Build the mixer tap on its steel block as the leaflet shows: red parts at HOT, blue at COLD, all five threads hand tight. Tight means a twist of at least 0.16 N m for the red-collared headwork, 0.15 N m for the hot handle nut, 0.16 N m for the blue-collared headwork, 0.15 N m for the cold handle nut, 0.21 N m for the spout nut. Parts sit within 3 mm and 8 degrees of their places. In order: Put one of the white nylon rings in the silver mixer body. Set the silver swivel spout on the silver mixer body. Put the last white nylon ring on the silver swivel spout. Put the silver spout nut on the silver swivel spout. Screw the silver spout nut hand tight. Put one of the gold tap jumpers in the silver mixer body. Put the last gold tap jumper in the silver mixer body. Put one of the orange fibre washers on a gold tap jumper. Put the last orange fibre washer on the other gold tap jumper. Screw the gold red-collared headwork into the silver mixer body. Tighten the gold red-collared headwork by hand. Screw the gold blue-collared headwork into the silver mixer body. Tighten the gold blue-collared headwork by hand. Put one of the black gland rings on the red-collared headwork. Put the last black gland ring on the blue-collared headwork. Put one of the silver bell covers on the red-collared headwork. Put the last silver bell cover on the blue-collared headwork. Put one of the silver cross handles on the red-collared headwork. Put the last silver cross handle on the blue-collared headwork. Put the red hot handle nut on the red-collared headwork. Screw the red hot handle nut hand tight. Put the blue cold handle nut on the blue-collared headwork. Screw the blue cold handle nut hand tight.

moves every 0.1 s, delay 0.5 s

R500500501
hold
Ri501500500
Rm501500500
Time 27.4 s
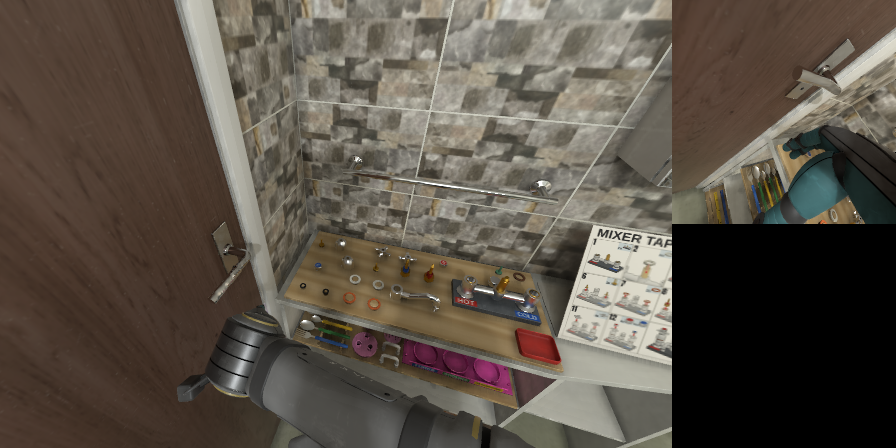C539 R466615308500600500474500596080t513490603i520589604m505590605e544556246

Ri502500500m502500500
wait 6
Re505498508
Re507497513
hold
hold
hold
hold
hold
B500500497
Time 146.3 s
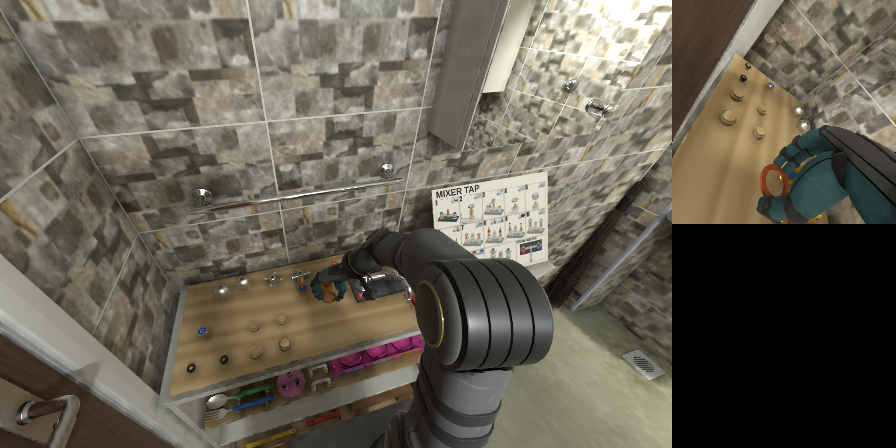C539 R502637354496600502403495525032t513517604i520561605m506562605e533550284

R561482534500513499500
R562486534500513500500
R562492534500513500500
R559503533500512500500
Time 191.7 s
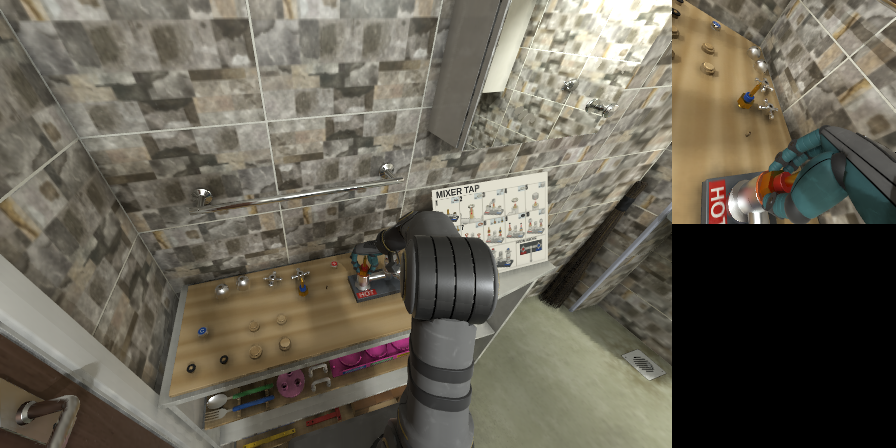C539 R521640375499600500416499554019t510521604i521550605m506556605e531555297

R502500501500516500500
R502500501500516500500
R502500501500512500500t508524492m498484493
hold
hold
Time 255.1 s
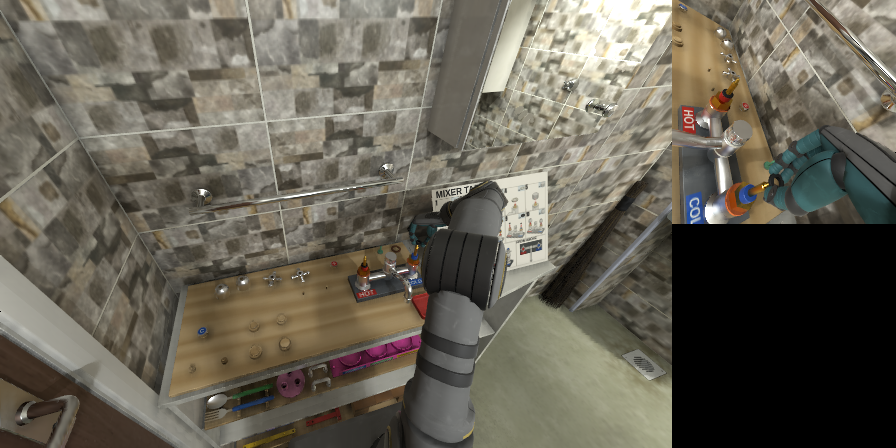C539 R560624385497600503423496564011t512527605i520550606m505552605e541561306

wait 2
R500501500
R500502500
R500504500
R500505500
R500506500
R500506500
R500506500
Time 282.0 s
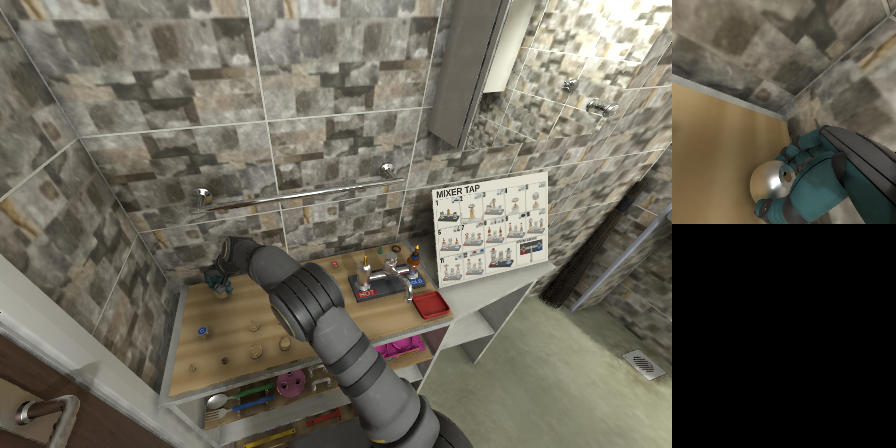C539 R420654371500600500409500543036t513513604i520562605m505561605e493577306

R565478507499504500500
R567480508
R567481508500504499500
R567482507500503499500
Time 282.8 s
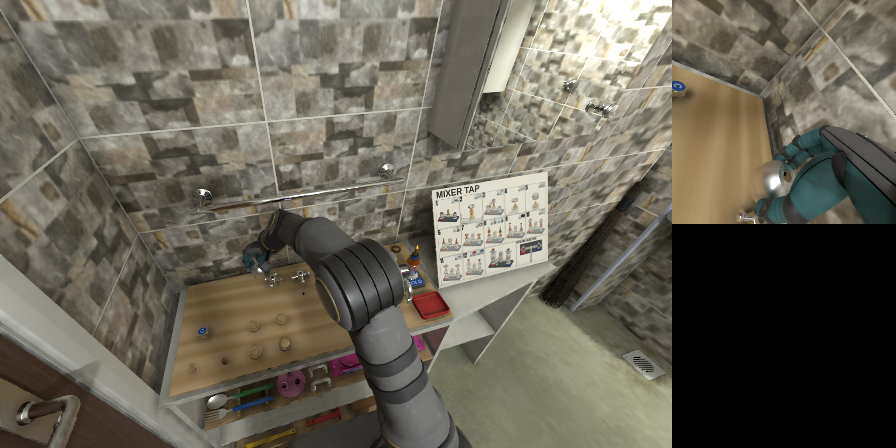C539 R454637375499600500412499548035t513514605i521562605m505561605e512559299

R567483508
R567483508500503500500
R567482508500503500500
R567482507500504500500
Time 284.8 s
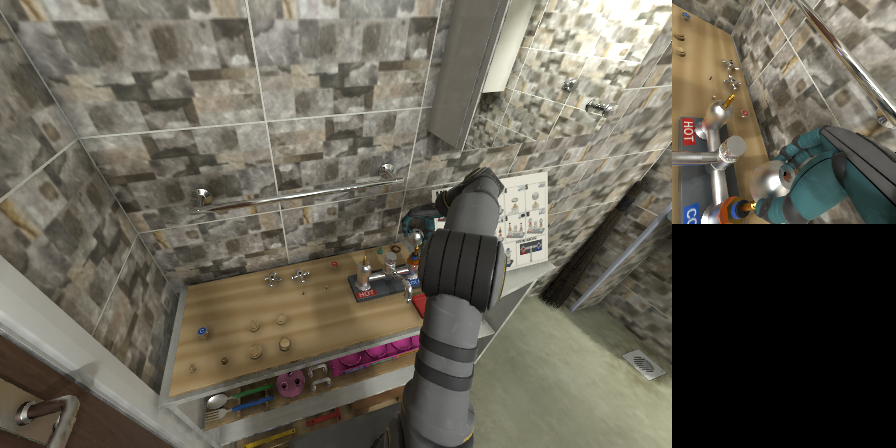C539 R559622385499600500423500563035t513514605i521562605m505561605e541561306

hold
hold
hold
hold
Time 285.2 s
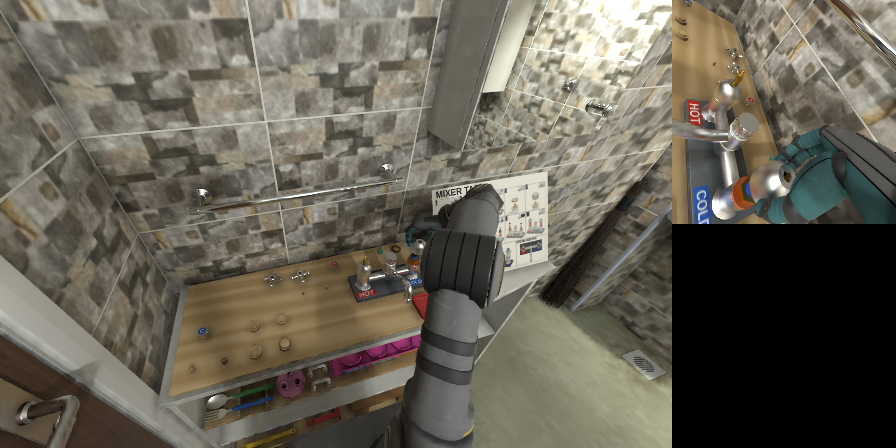C539 R560628385500600500423500564035t513514605i521562605m505561605e541562307

R499500500
hold
hold
R499500500
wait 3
R500500501
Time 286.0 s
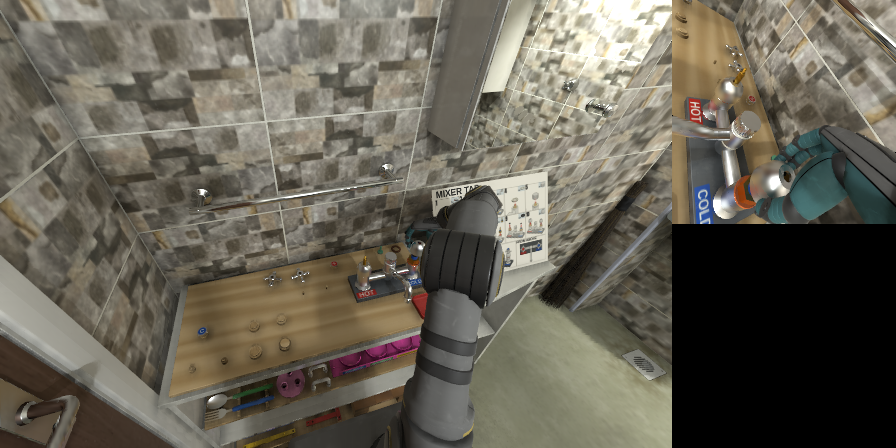C539 R560628385500600500423500564035t513514605i521562605m505561605e541562307

R499500503
R499501503
R499503502
R499505501
R499506501
R500507500
R500507500
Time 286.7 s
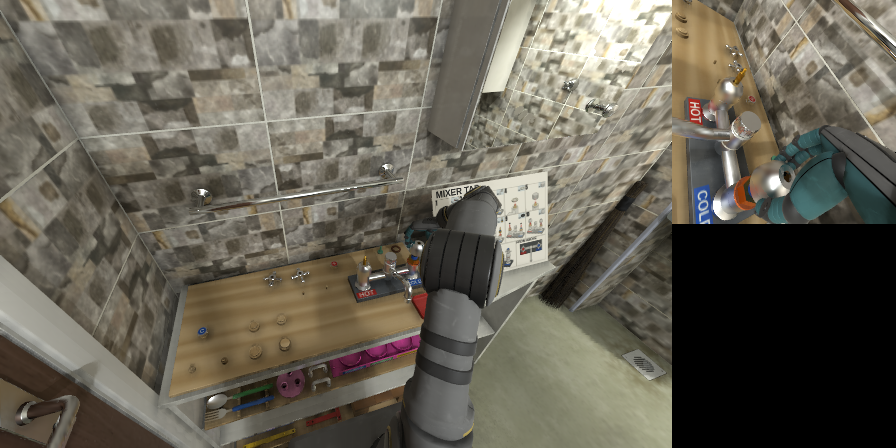C539 R560629386500600500423500564035t513514605i521562605m505561605e541562308

R500507500
R500507501
R500507500
R500507500
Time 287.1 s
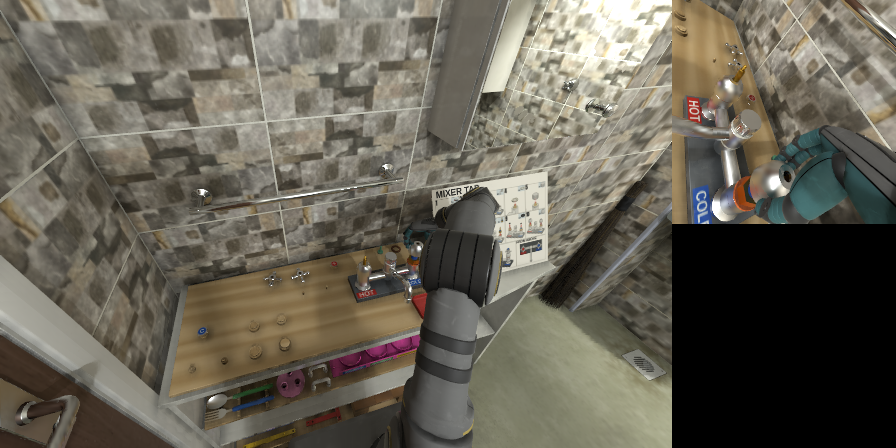C539 R559630386500600500423500564035t513514605i521562605m505561605e541563308

R500507500
R500507500
R500507500
R500507500
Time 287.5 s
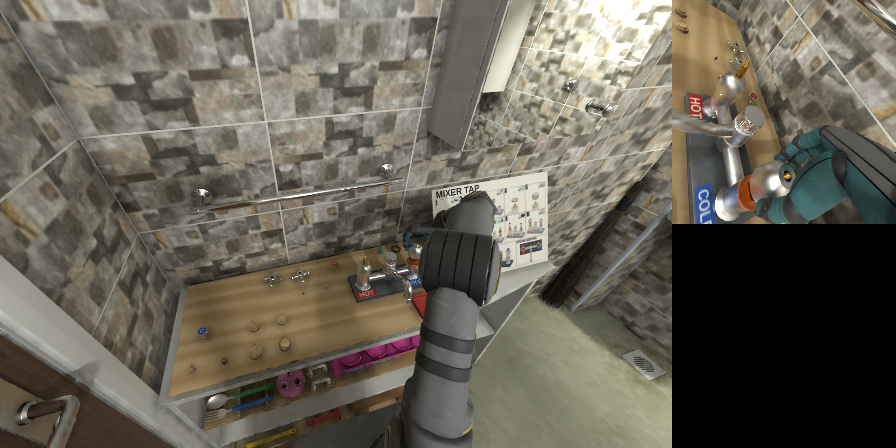C539 R559633386500600500423500564035t513514605i521562605m505561605e542563309

R500507500
R500507500
R500507500
R500507500
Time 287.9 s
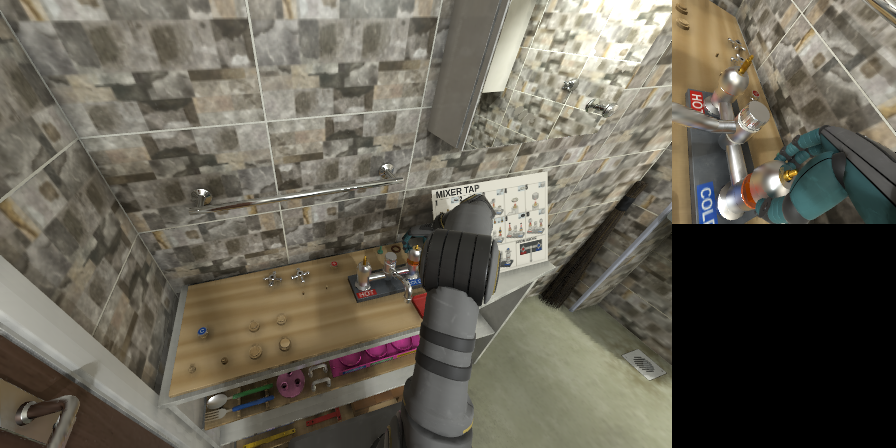C539 R559635386500600500423500564035t513514605i521562605m505561605e542564309

hold
hold
hold
Rt500510498i499495499m500495498
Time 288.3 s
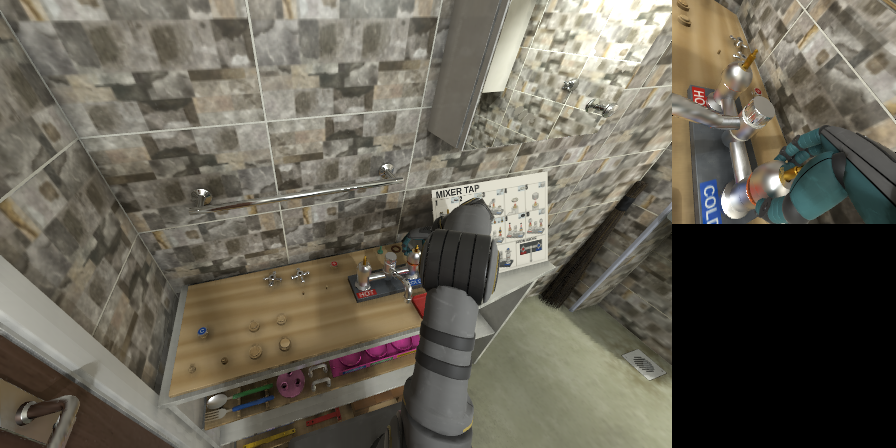C539 R559638386500600500423500564035t513514605i521562605m505561605e542564310

R500499501t500504500i500498500m500498500
Rt500499500i500501500m500501500
R500498500t500499500i500502500
R500498500t500499500i500502500m500502500
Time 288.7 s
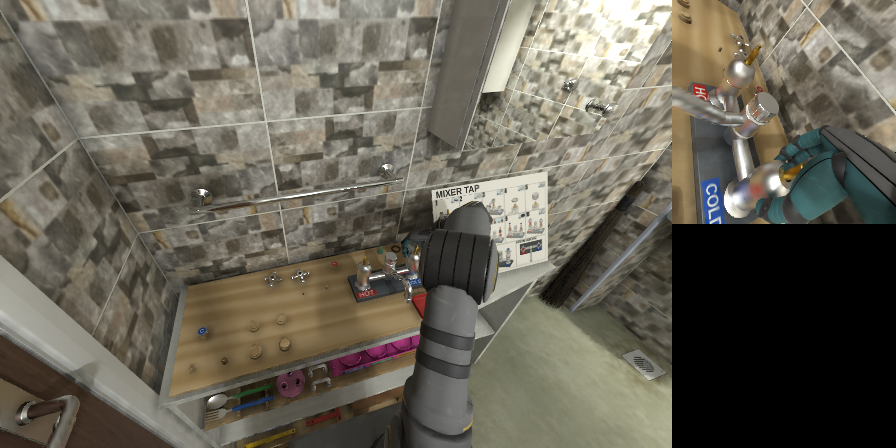C539 R559639386500600500423500564036t513513605i521563606m505562605e542565310

R500496500t500498500i500503500m500502500
R500491500t500495500i500506500m500507500
R500485500t500496500
R500474500t500498500
R500465501
R500462500t500501500
R500464500
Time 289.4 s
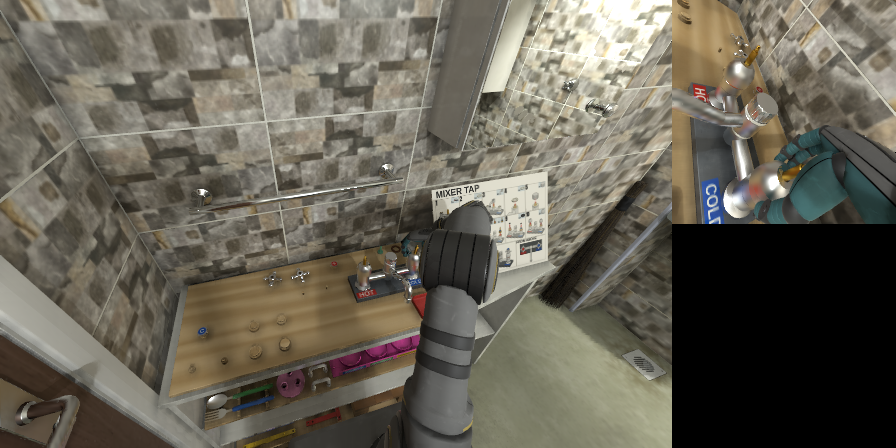C539 R559638386500600500423500564043t513510605i521567606m505565605e542564310

R500475500
hold
hold
hold
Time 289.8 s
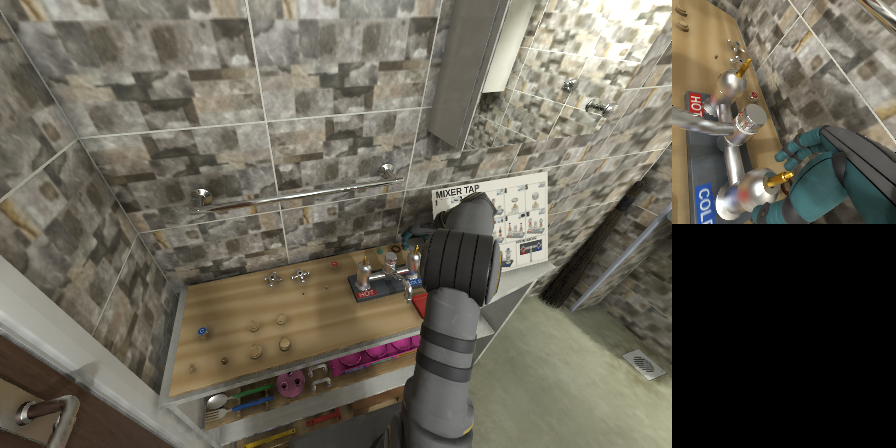C539 R559630386500600500423500564049t513508605i521570605m505570605e541562307

hold
hold
Rt500498500i499503500m500496499
Rt500492501i497509501m499484491
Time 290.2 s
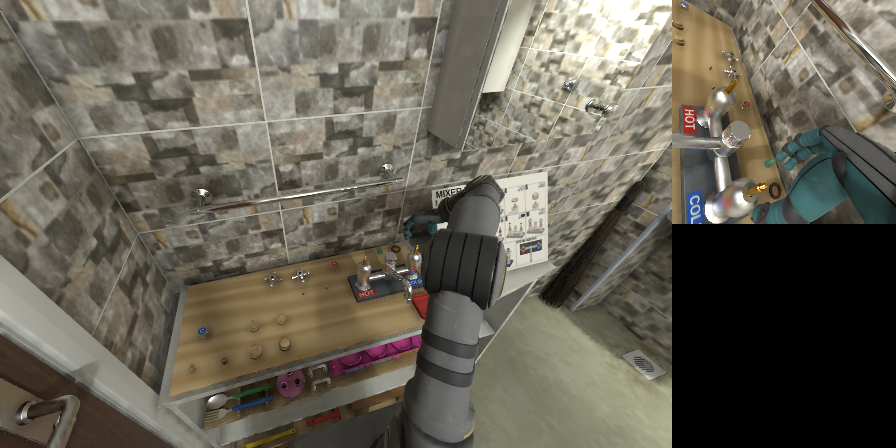C539 R559622386500600500423500564048t513509605i521570605m505570605e541561306

Rt500486500i495515500m499469473
Rt500484498i495515498m500472466
Rt500488498i495509498m501484468
Ri497504498
Ri498502499
Rm500500497
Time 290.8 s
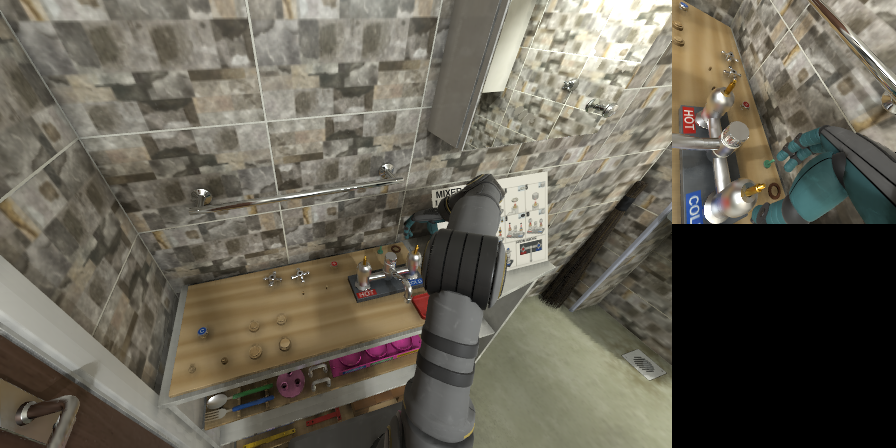C539 R559622386500600500423500564051t513504605i519577606m505559600e541561306

hold
R498497500t500510501i500489501
R494492500t500515501i500484501
R485489500t500515501i500485501
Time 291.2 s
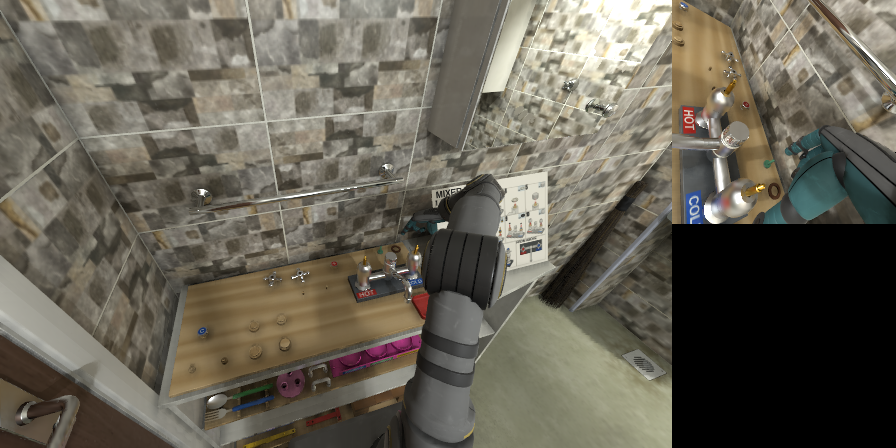C539 R559622386500600500423500564059t513490603i513588604m505536564e541561306

R474489500500499500500t500512500i500487500
R462494500500497500500t500513500i500487500
R451499500500496500500t500502500i500499500
R443504499500495500500t500506500i500496500m500500499
R438508499500494500500t500499500m500501500
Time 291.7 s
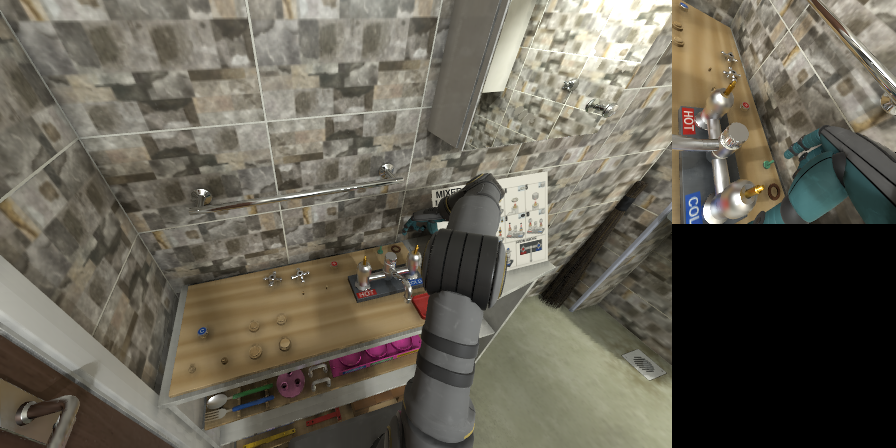C539 R558621386500600500423500564043t513500605i513576605m505536562e540561305

R436510499500494500500t500503500i500495500m500500501
R434513499500494501500t500504500m500500501e481497495
R434514499500494501500t500505500i500498500
R434515499500494500500t500501500
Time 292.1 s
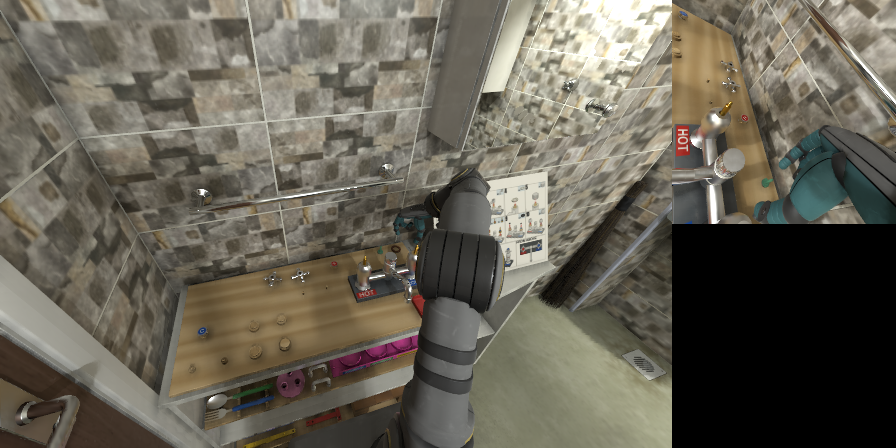C539 R543619386500600500421500561028t513511605i513567605m505536562e536558302

R435515499500494500500t500505499i500493499m500500499
R435516498500494500500t500502500i500499500m500500499
R435518499500494500500t500505499i500496499
R436520499500494500500t499500500i500503500m500500501
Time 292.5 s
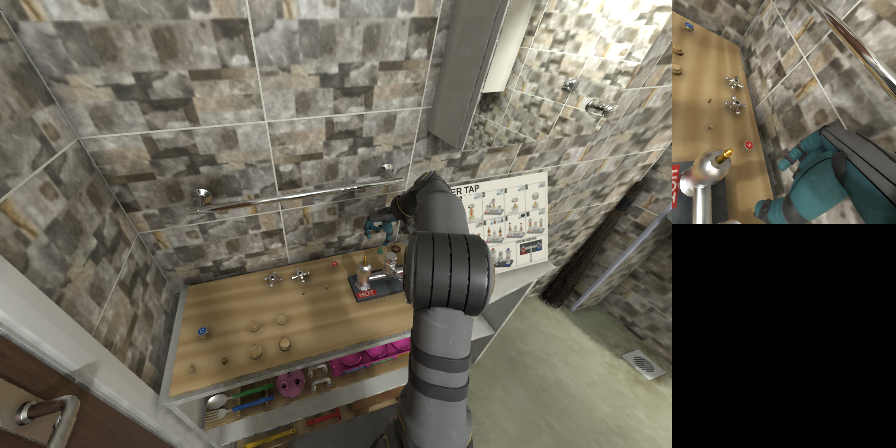C539 R525622386500600500417500556022t513514605i513562605m505537563e530557300

R439524499501494500500t500499500m500500501
R443528499501494501500
R452531499501494501500
R463533500500495501500
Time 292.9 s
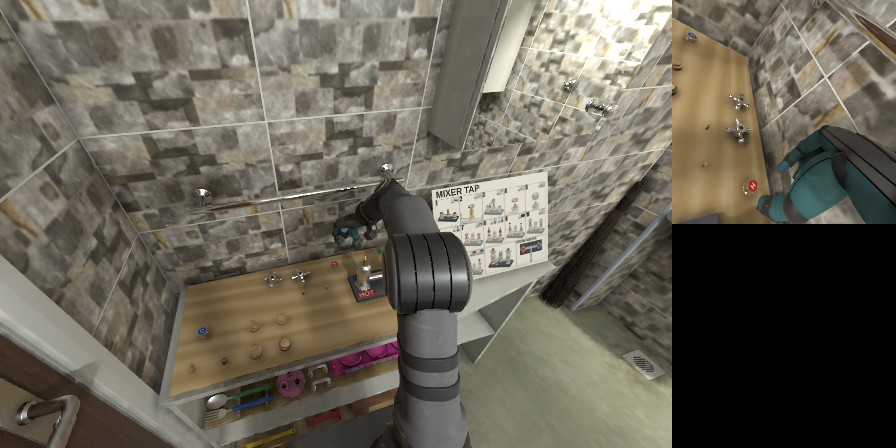C539 R500628386500600499413500550017t513518604i513559605m505537562e525558301

R475532500
R486529500500498500500
R493521500
R498512500
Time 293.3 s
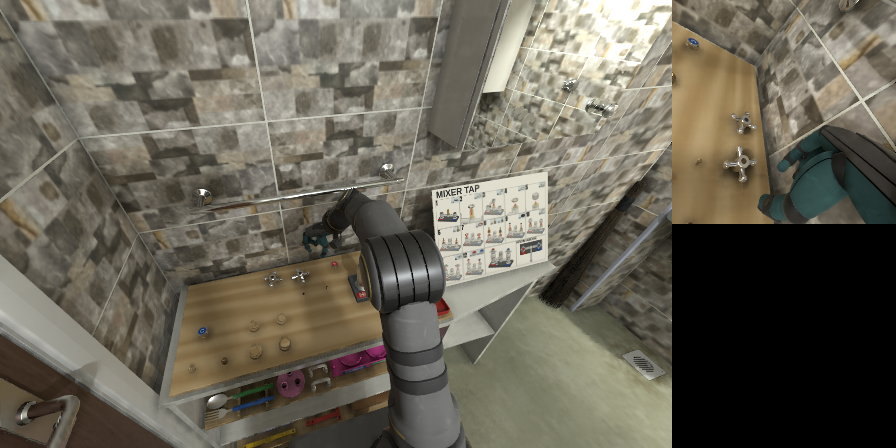C539 R483636386500600500410500544018t513518604i513561605m505536563e519561305

hold
hold
hold
R501505500
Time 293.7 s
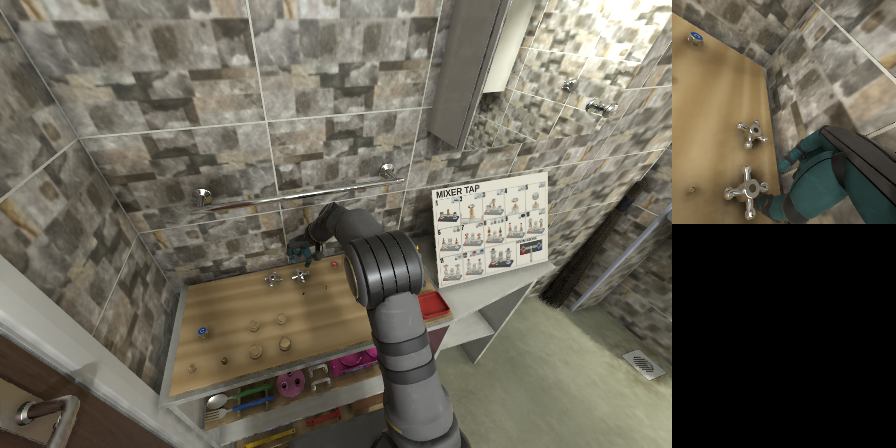C539 R474647386500600500409500541018t513518604i513561605m505536563e516565310

R501511499
R502517499
R501520499500499500500e497507506
R501518500
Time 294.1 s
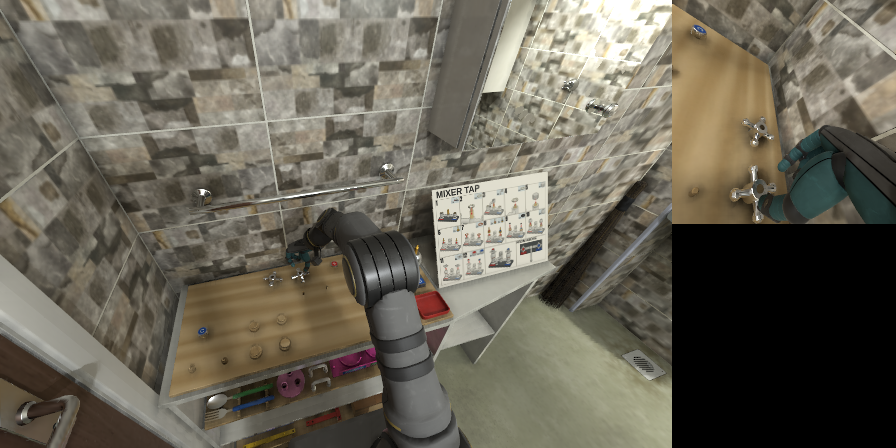C539 R474648386500600500409500541018t513518604i513561605m505536563e516566310

R501515500
R501509500
hold
hold
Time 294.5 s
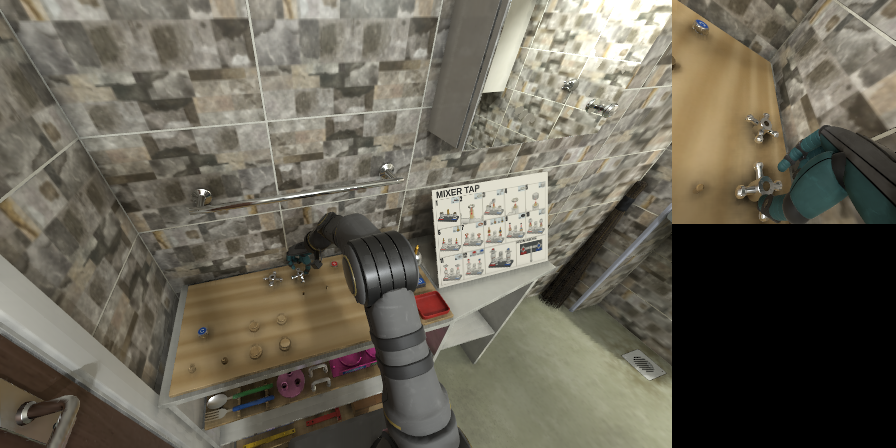C539 R475653385500600500409500540018t513518604i513561605m505536563e516567312

hold
hold
Rt500505500i500497500
hold
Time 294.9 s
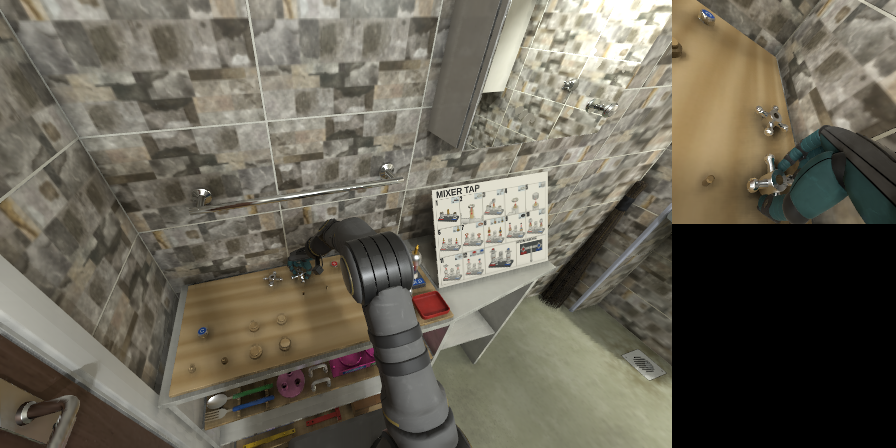C539 R475657385500600500408500540018t513518604i513561605m505536563e516569313

Ri500497500
Rt500504500i500497500
Rt500503500i500497500
Rt500503500i500497500
Rt500503500i500497500
Rt500499500i500496500
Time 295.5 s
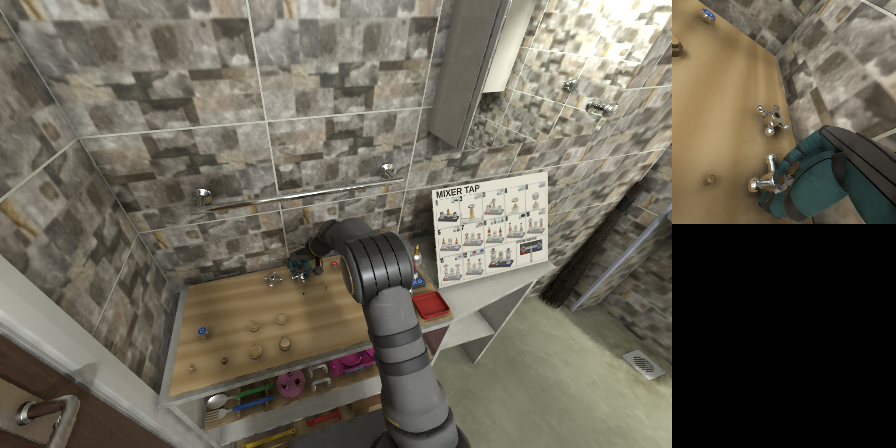C539 R475657385500600500408500540011t513523604i513557605m505536563e516569313

Rt500502499i500498499m500500499
Rt500507498i501494498m500500498
Rt501513496i501490497m500500497
hold
R500496500m500500497
R501491500t500508498i501492498
R505485499t500504499i501495499m500500497
R511479498t500503499i501496499
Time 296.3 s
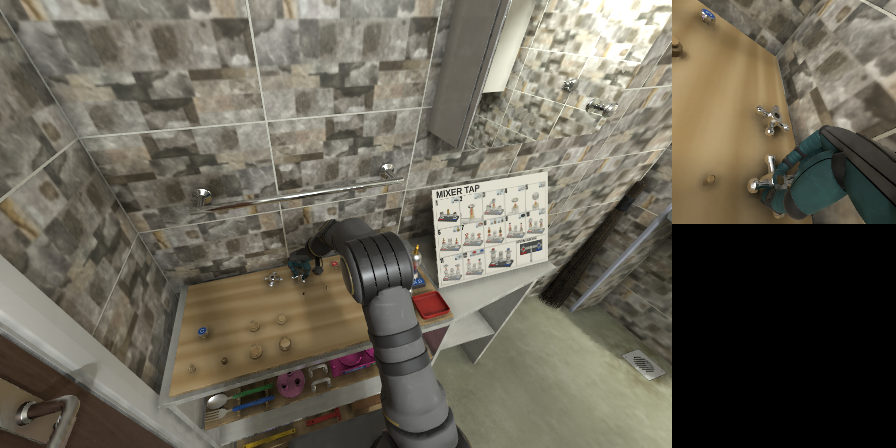C539 R475657385500600500408500540008t513525604i513555605m505537561e516569313

R520474497m500500497
R528469495500499500500t500505499i500495499
R536464493t500507499i500494499
R542460492t501508498i501493498m500501498
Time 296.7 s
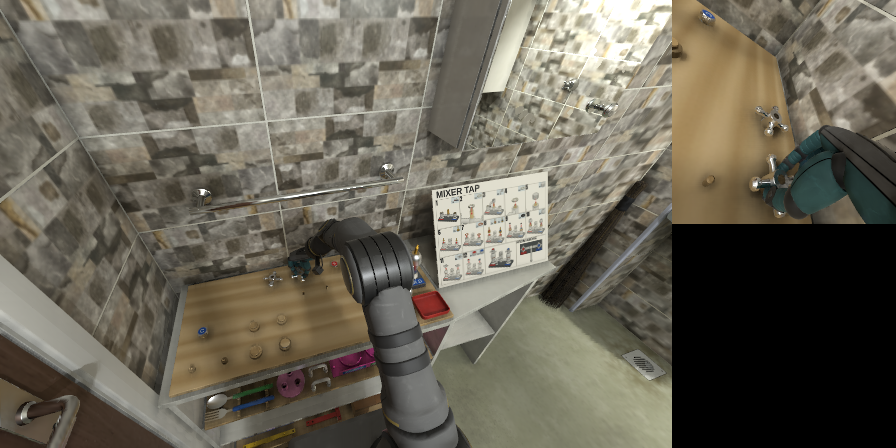C539 R475655385500600500408500540007t513526604i513555605m505537558e516568312

R546458491499498500500t501509498i502491498
R548458490t501509497i502490497
R549458490t501510497i501490497m500500499
R549458490500498500500t501511497i501489497
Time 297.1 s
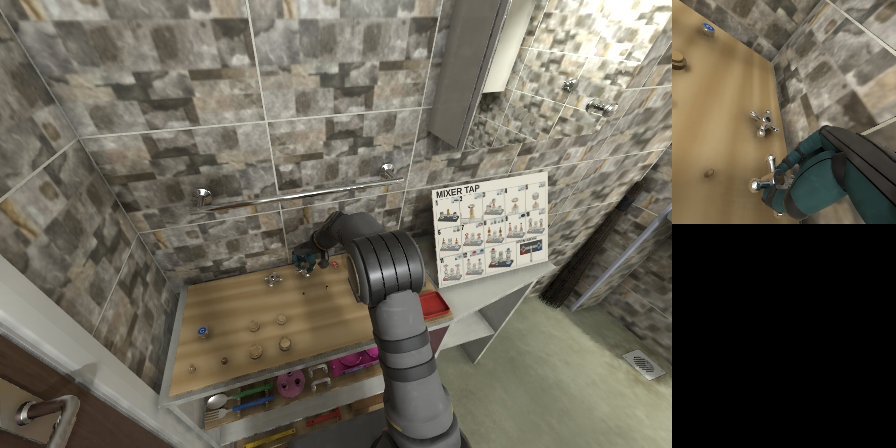C539 R483645384500600500408500539007t513526604i513555605m505537555e520563307

R549460490
R548464491
R545472491499499500500
R541481492499499500500
